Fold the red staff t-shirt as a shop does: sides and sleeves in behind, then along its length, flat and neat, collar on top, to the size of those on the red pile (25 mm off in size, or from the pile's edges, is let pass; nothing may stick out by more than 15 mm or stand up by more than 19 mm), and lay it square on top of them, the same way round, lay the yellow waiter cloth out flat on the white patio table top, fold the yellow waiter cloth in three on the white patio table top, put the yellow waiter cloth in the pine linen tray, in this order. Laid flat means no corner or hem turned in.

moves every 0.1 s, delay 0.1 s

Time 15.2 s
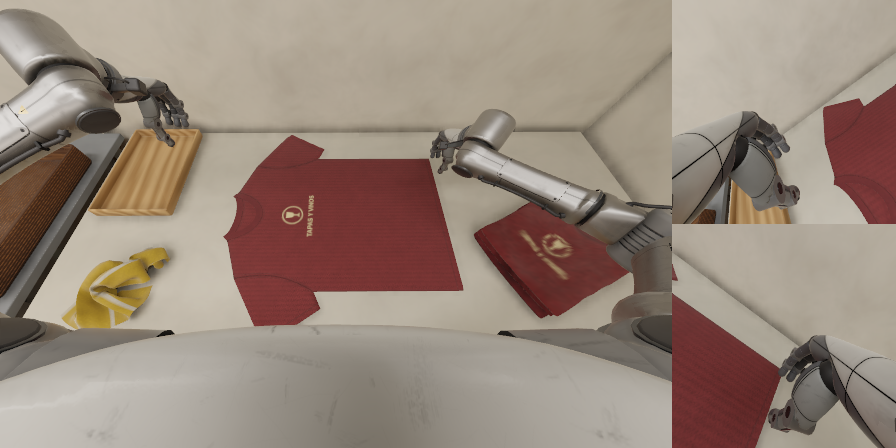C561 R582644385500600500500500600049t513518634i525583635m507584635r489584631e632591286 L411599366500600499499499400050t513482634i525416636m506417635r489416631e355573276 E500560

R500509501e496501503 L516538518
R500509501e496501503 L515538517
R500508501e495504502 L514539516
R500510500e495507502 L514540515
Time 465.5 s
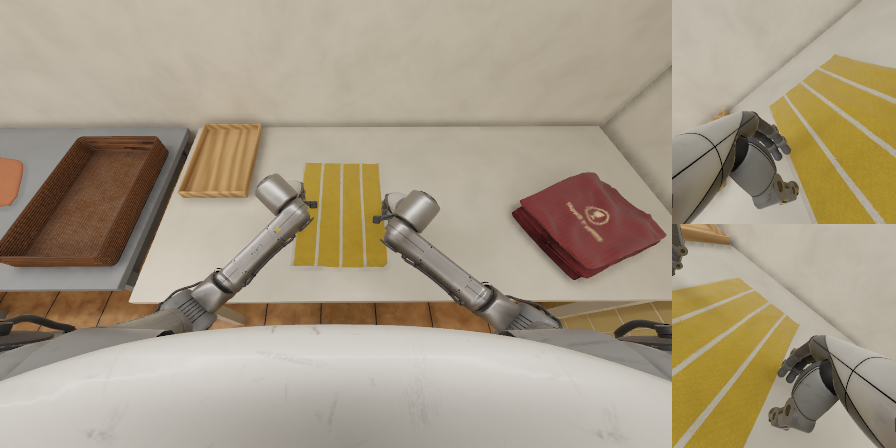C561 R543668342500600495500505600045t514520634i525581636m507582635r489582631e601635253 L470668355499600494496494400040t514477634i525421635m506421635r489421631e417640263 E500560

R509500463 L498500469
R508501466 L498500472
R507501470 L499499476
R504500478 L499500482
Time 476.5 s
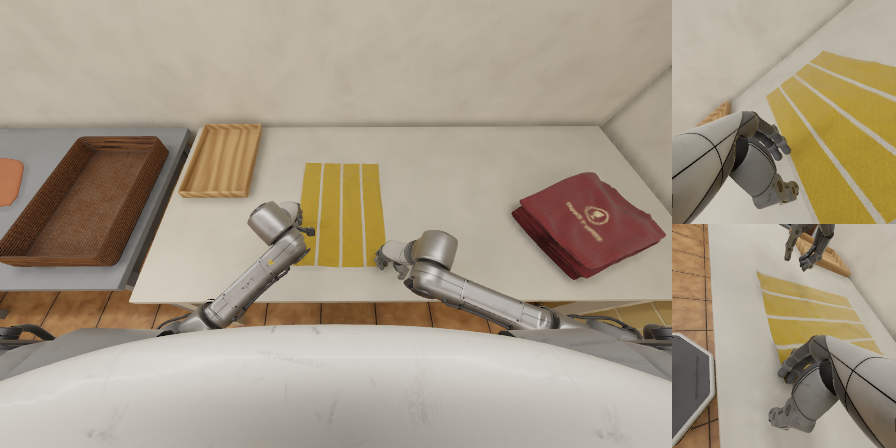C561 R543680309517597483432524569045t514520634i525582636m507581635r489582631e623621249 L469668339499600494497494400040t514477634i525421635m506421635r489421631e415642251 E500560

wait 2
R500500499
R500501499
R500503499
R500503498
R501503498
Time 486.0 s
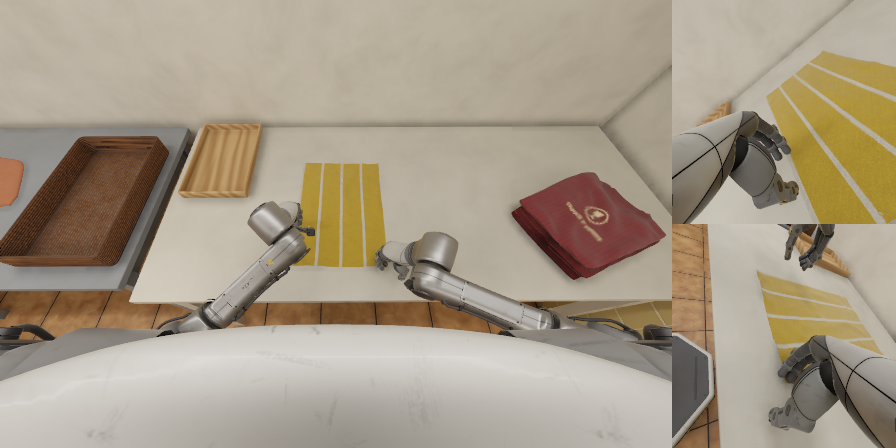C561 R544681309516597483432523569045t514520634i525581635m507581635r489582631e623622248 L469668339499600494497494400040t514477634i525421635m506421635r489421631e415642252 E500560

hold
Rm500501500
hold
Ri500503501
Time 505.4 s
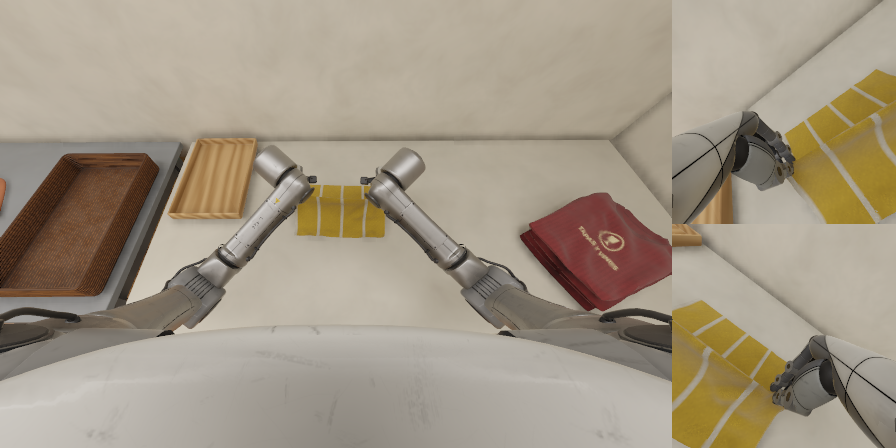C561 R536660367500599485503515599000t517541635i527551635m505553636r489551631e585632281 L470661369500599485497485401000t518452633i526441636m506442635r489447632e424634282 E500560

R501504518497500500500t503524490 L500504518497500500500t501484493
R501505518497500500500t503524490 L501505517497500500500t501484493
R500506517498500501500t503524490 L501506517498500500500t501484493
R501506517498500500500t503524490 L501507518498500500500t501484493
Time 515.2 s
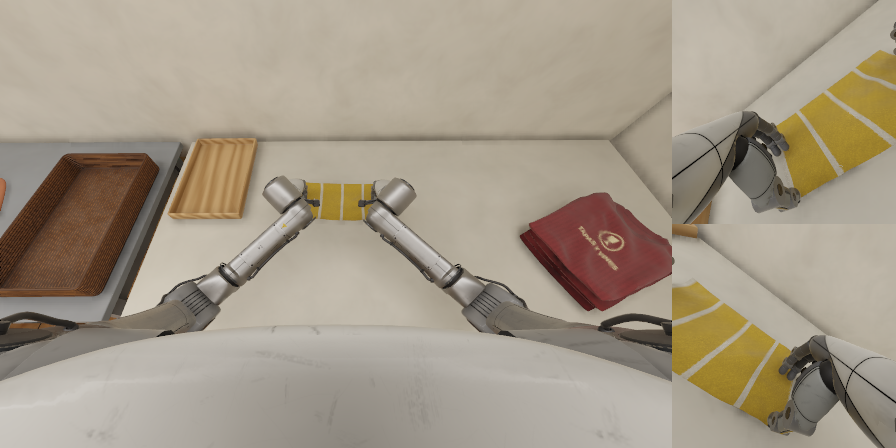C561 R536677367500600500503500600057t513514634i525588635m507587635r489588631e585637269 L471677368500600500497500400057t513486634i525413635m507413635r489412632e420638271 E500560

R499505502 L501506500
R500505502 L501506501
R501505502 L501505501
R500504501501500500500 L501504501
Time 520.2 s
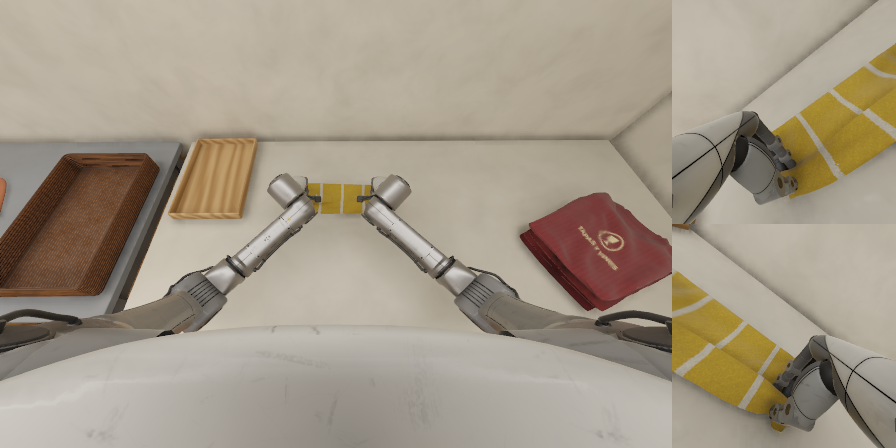C561 R536683375500600501503499600014t514523634i525552635m506554635r489551631e582636275 L472683376500600501497501400009t515472634i525449635m507444635r489448631e424637276 E500560

Rt501507500m500501501 Lm500505500
Rt502516498i499496499m500500499 Lt501489498m499501499
Rt503523495i497492497m500497498 Lt502480496i498506498m499503498
Rt503526492i497489495m500494497 Lt503474493i497510496m499504497
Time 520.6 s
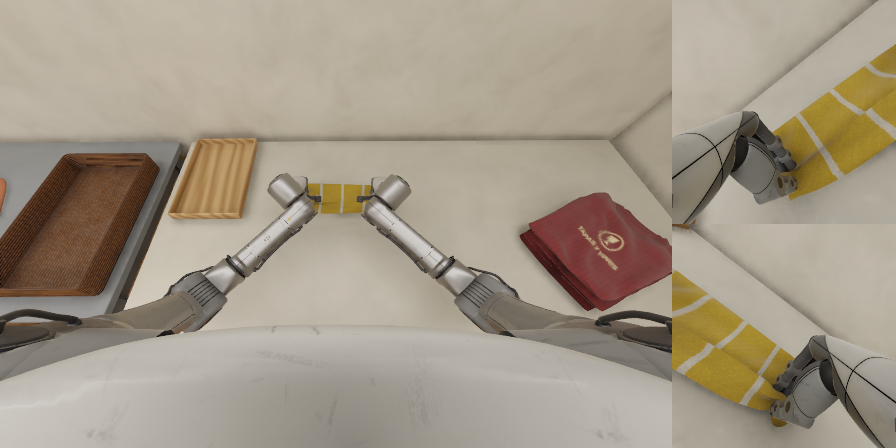C561 R536683375500600501503499600005t515531634i524549634m506554635r489551631e582636275 L472683376500600500497500400001t516466633i524449635m506447634r489448631e424637276 E500560

Rt502523493 L499501499t502480494m500505498
Rt502521494i497491496m499493497 Lt502480493i497511495m500506498
Rt502520494i496494497 Lt502480493
Rt502520494m499492497 Lt502479493
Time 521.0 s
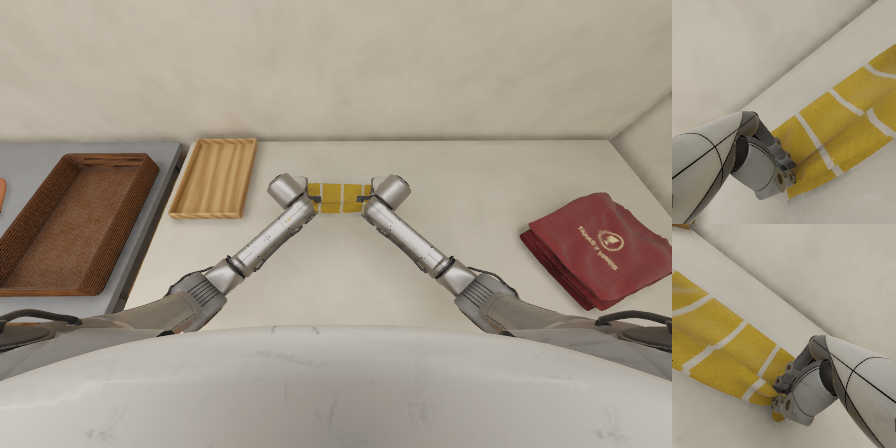C561 R536683375500600501503499600000t516535633i523548634m506555635r489551631e582636275 L472683376501600500497500400000t516464634i522449634m507447635r489448631e423637276 E500560

Rt502520494i498491496m500491497 Lt502479493m499506497
Rt502520494 Lt502479493i499512495
Rt502520494 Lt502479493m499507497
Rt502521493 Lt502479493
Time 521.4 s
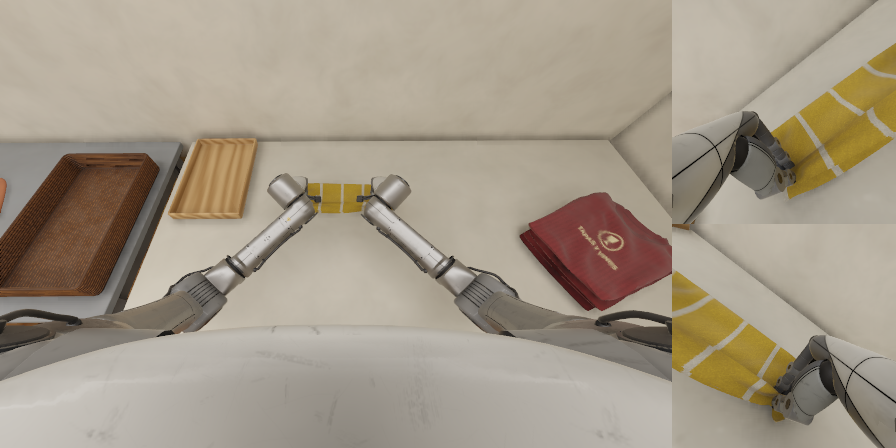C561 R536683375500600501503499600000t516535634i523548634m508553636r489551631e582636275 L472683376501600500497500400000t516464634i520449634m506448635r489448631e423637276 E500560

Rt502521493m498492496 Lt502479493
Rt502521493 Lt502479493
Rt502521493 Lt502479493
R501502499t502521493 L499500499t502479493
R501501499t502521493 L499499499t502479493
R501500499t502521493 L499498500t502479492
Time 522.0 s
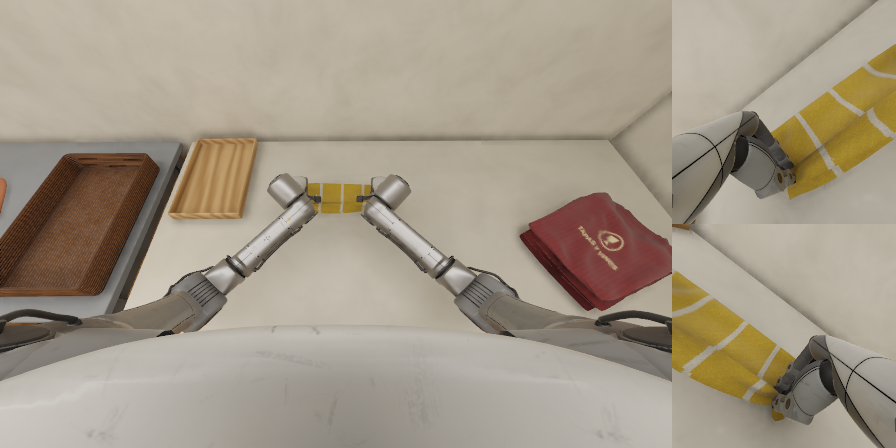C561 R536682375500600501503499600000t516535634i523549634m506553636r489551631e582636275 L472682376501600500497500400000t516463634i520449634m506448635r489448631e423637276 E500560

R501499499t502521493 Lt502479492
R501498499t502521493 L500497499t502479492
R501497499t502520493 L500495499t502479493m500506497
R501495499t502520493 L500494500t502479493
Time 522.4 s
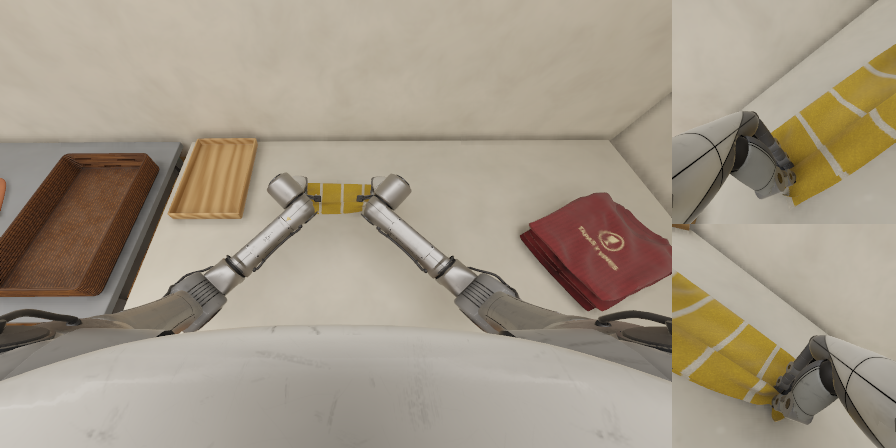C561 R536682375500600501503499600000t516536634i523549634m506552635r489551631e582636274 L472682376500600500497500400000t516464634i520449634m506449635r489448631e423636276 E500560

R501494500t502520493 L500493500t502479492
R500493501t502520493 L499493500t502478492
R500492500t502520493 L499493500t502478492
R500492500t502520493 L500493500t502478492
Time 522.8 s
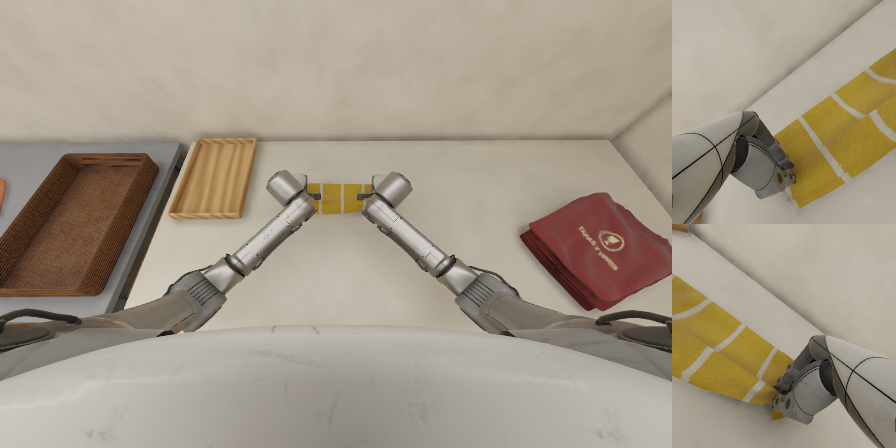C561 R536680375500600501503499600000t516536634i523549634m506552635r489551631e583635275 L471679376500600500497500400000t516464634i520449634m506449635r489448631e423636276 E500560

R500494500t502520493 L500494500t502478492
Rt502520493 Lt502478492
Rt502520493 Lt502478492
Rt502520493 Lt502478492
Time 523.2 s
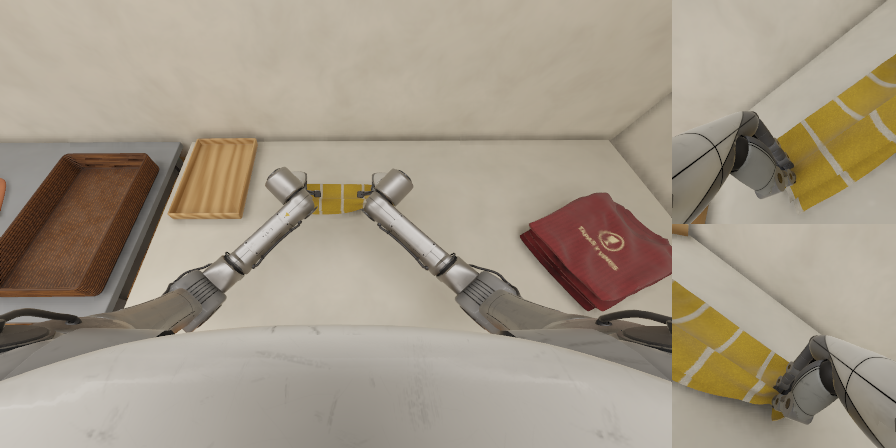C561 R536678375500600501503499600000t516536634i523549634m506552635r489551631e583635275 L472677377500600500497500400000t516464634i520449634m506449635r489448631e423636277 E500560

Rt502520493 Lt502478492
Rt502520493 Lt502478492
Rt502520493 Lt502478492
Rt502520493 Lt502478492
Rt502520493 Lt502478492
Rt502520493 Lt502478492
Rt502520493 Lt502478492
R501498499t502520493 Lt502478492
Rt502520493 Lt502478492
R500499499t502520493 Lt502478492
Rt502520493 Lt502478492
Rt502520493 Lt502478492
Rt502520493 Lt502478492
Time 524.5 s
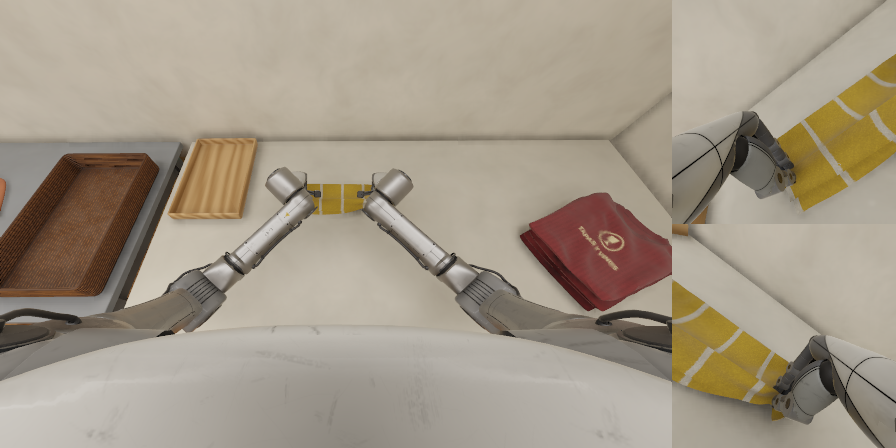C561 R536678375500600501503499600000t516536634i523549634m506552635r489551631e583635275 L472677377500600500497500400000t516464634i520449634m506449635r489448631e423636277 E500560

Rt502520493 Lt502478492
Rt502520493 L500499500t502478492
Rt502520493 L500499503t502478492
Rt502520493 L500500505t502478492
Rt502520493 L499502506t502478492
Rt502520493 L499503506t502478492
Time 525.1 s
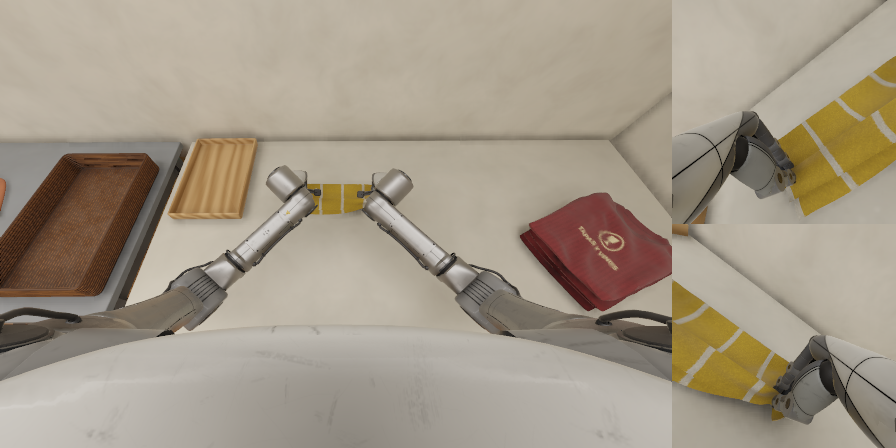C561 R536678375500600501503499600000t516536634i523549634m506552635r489551631e583635275 L472678379500600500497500400000t516464634i520449634m506449635r489448631e424635278 E500560

Rt502520493 L500503505t502478492
Rt502520493 L500502503t502478492
Rt502520493 Lt502478492
Rt502520493 Lt502478492
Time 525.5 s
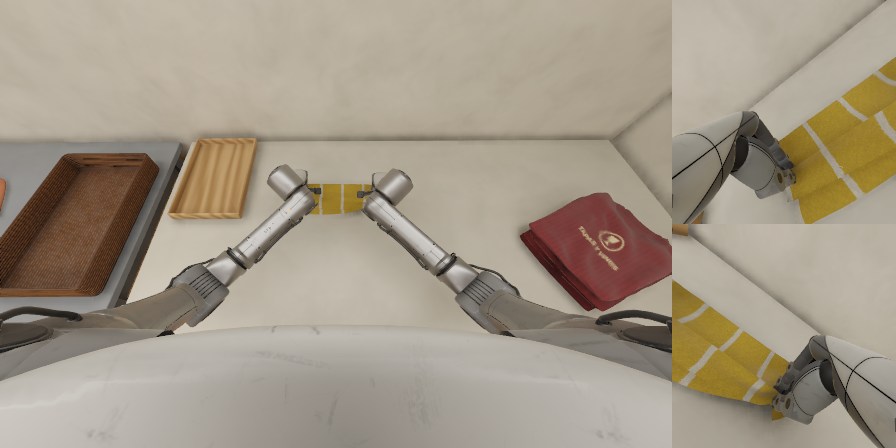C561 R536678375500600501503499600000t516536634i523549634m506552635r489551631e583635275 L472679380500600500497500400000t516464634i520449634m506449635r489448631e424635280 E500560

Rt502520493 Lt502478492
Rt502520493 Lt502478492
Rt502520493 Lt502482494i502509496m500503498r500497501
Rt502520493 Lt500496498i503496501m501489501r500491501
Rt502520493 L499499498t498512500i504475502m501473502r500473501
Rt502520493 L500498497t497518501i502469501m500473500r500472500
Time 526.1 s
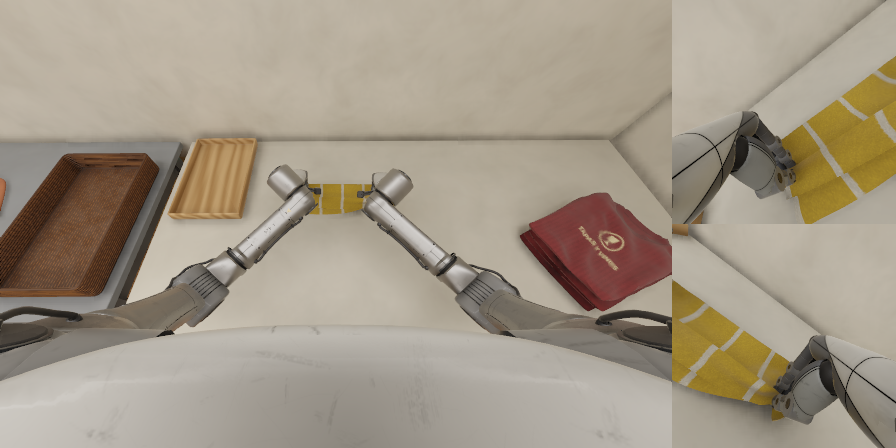C561 R536678375500600501503499600000t516536634i523549634m506552635r489551631e583635275 L471679380500600500497500400007t516463633i524443636m507437636r489438632e424635279 E500560

Rt502520493 L500497497t497519501i501473499
Rt502520493 L500496497t498510500i500488499m499491499r500491499
Rt502520493 L500496496
Rt502520493 L501495495t500501500m500499500
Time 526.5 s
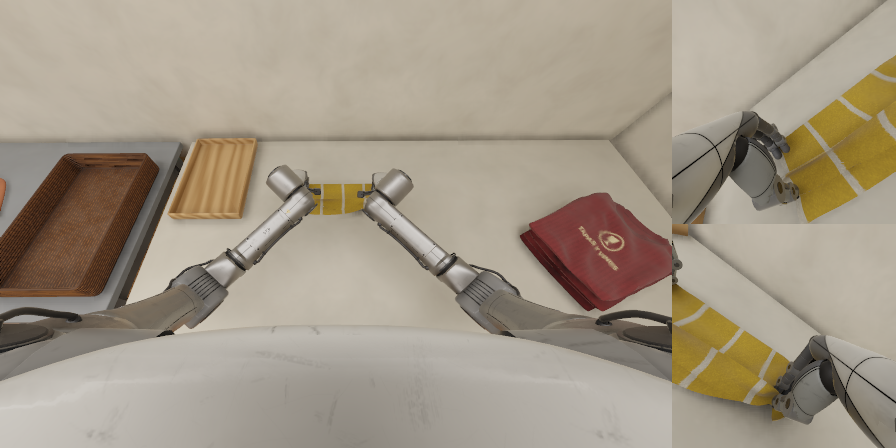C561 R536678375500600501503499600000t516536634i523549634m506552635r489551631e583635275 L471678379500600500497500400048t513481634i525417635m506417636r489417632e424635279 E500560

Rt502520493 L500495494
Rt502520493 L500495493
Rt502520493 L500496492
Rt502520493 L500498491
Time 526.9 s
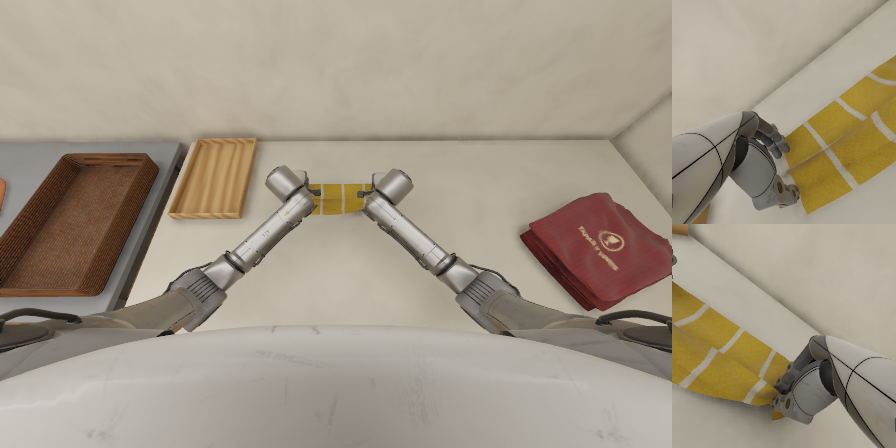C561 R536678375500600501503499600000t516536634i523549634m506552635r489551631e583635275 L472677377500600501497501400048t513482634i525417635m506417636r489417632e423636277 E500560

Rt502520493 L500499491
Rt502520493 L500499492
Rt502520493 L500500493
Rt502520493 L500501493
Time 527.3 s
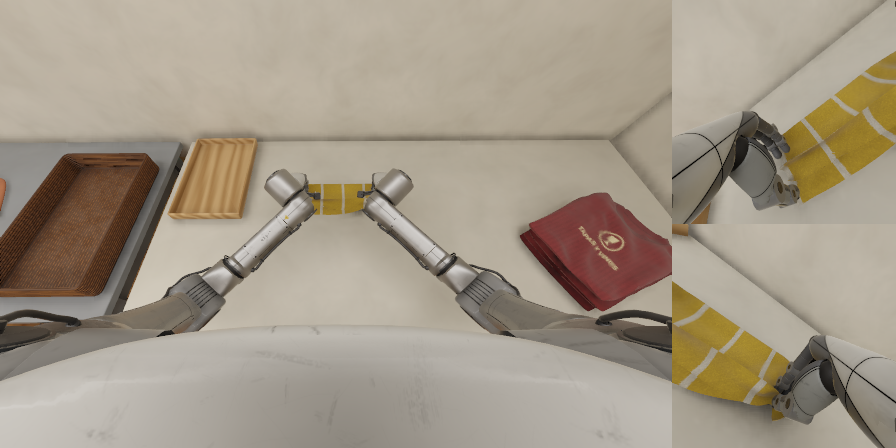C561 R536678375500600501503499600000t516536634i523549634m506552635r489551631e583635275 L472677373500600500497500400048t513482634i525417635m506417636r489417632e423637274 E500560

Rt502520493 L500501494
Rt502520493 L500501496
Rt502520493
Rt502520493 L500500498
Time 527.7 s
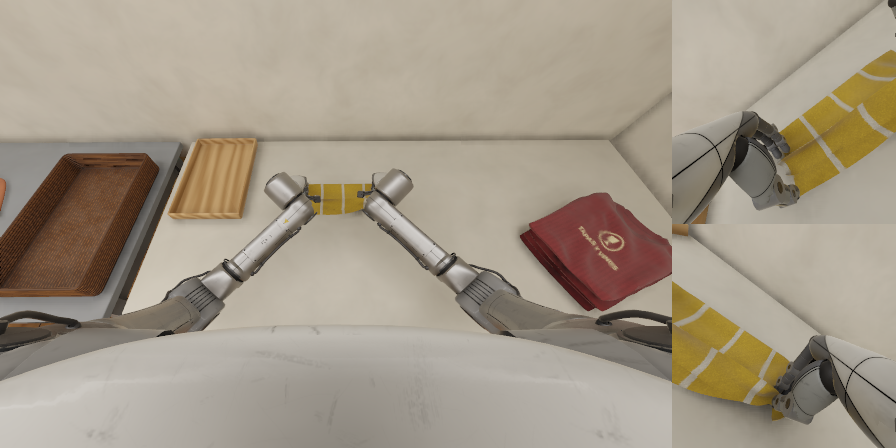C561 R536678376500600501503499600000t516536634i523549634m506552635r489551631e583635275 L472677372500600500497500400048t513482634i525417635m506417636r489417632e422637273 E500560

Rt502520493
Rt502520493 L500499499
Rt502520493
Rt502520493
Rt502520493
Rt502520493 L501500501
Rt502520493 L503501503501500500500
Rt502520493 L503503503
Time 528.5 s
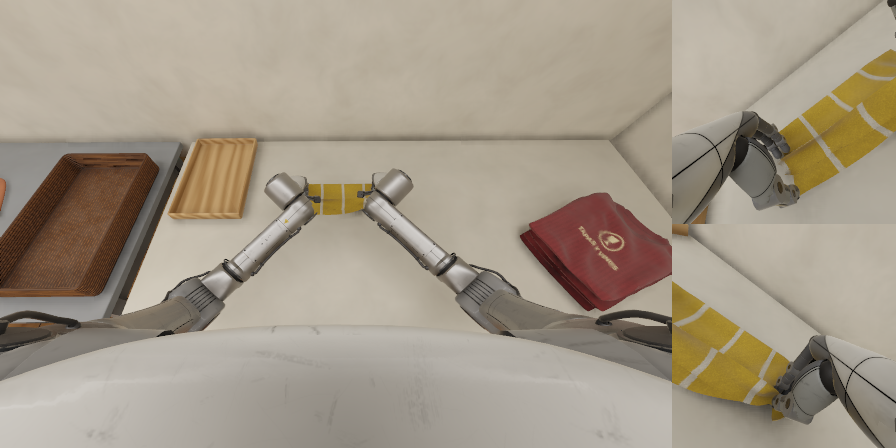C561 R536678376500600501503499600000t516536634i523549634m506552635r489551631e583635275 L472678372500600500497500400048t513482634i525417635m506417636r489417632e423637273 E500560

Rt502520493 L502505502
Rt502520493 L501506500
Rt502520493 L501506499
Rt502520493 L500505498
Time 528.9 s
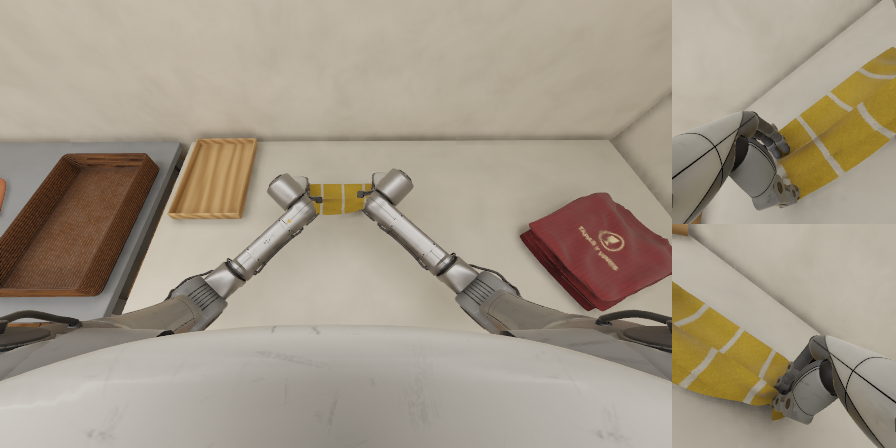C561 R536678375500600501503499600000t516536634i523549634m506552635r489551631e583635275 L473680373500600501497501400048t513482634i525417635m506417636r489417632e424638273 E500560

Rt502520493 L499503498
Rt502520493
Rt502520493 L500500499
Rt502520493
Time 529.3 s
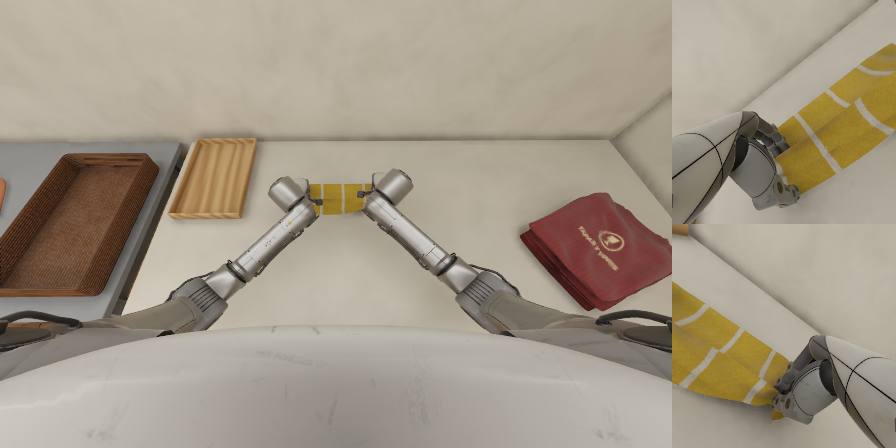C561 R536678375500600501503499600000t516536634i523549634m506552635r489551631e583635275 L473682373500600501497501400048t513482634i525417635m506417636r489417632e424638273 E500560

Rt502520493
Rt502520493
Rt502520493 L500500499
Rt502520493 L500501499
Rt502520493 L500502499
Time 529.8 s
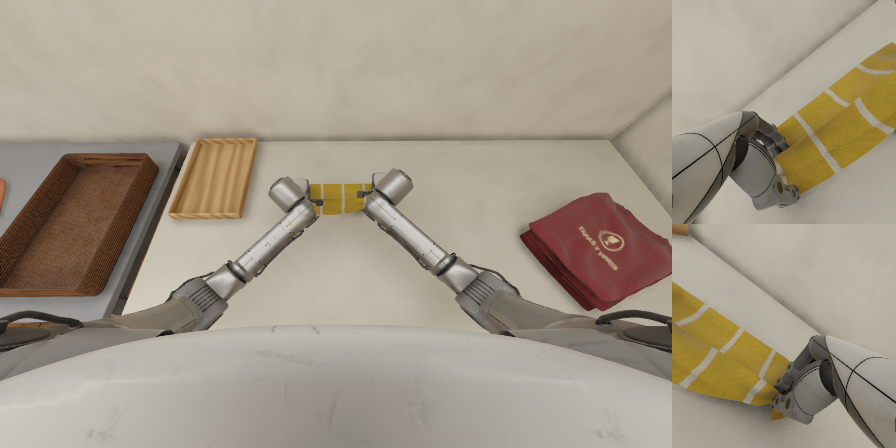C561 R536678375500600501503499600000t516536634i523549634m506552635r489551631e583635275 L473682373500600501497501400048t513482634i525417635m506417636r489417632e424638273 E500560

Rt502520493 L500502499
Rt502520493 L500503499
Rt502520493
Rt502520493 L499502499500500500500t500499500m500499500
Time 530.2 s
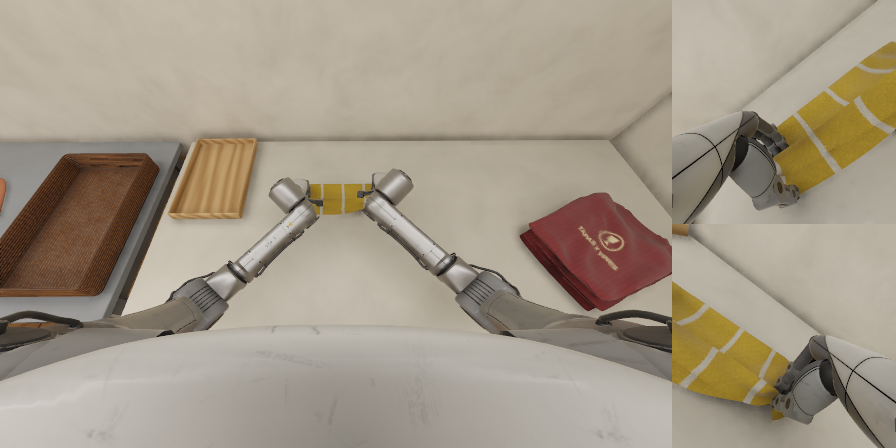C561 R536678376500600501503499600000t516536634i523549634m506552635r489551631e583635275 L473683374500600502497502400048t513482634i525417635m506418635r489417632e424638273 E500560

Rt502520493
Rt502520493
Rt502520493 Lm500499501
Rt502520493
Rt502520493
Rt502520493 Lt500498500i500502500m500501501r500502500
Rt502520493 L500503500t501495500i500505500m500504500r500505500
Rt502520493 L500503501m500505500r500505500
Rt502520493 L499502501t501495500i500505500m500505500r500506500
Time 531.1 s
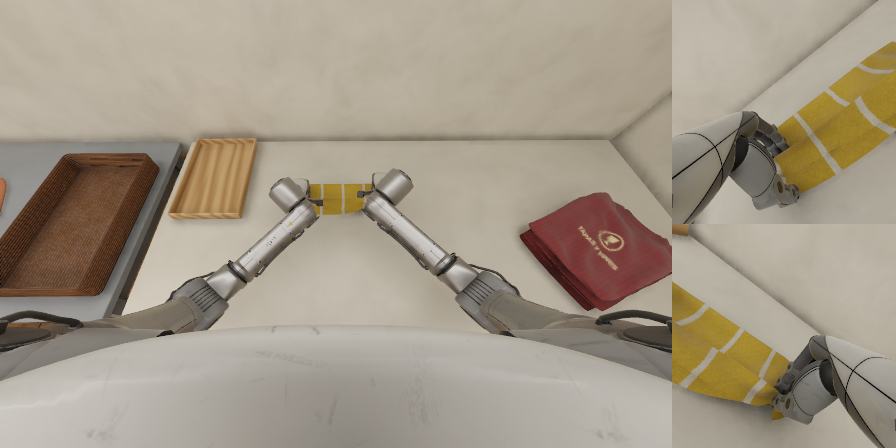C561 R536678376500600501503499600000t516536634i523549634m506552635r489551631e583635276 L473683374500600502497502400042t514480634i525421635m506421635r489421632e425638274 E500560

Rt502520493 L499502501t501495500i500505500m500504500r500506500
Rt502520493 L499503502i500505500m500504500r500506500
Rt502520493 L499503502t501495500i500505500m500504500r500506500
Rt502520493 L499502501i500505500m500504501r500506500
